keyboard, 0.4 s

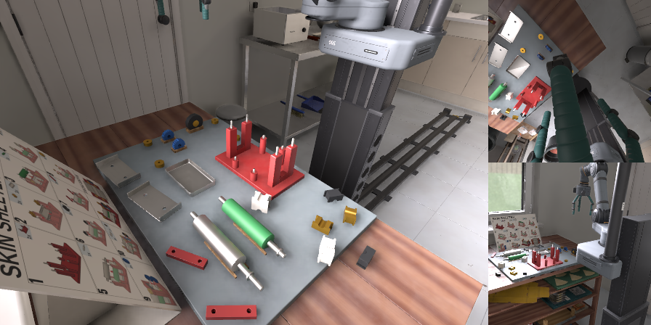R -139 113 795, 0 100 0, -65 0 76, 128. Base. Camera 467, 2 60 80, 100 -3 0

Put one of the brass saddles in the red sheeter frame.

B 48 0 0.0
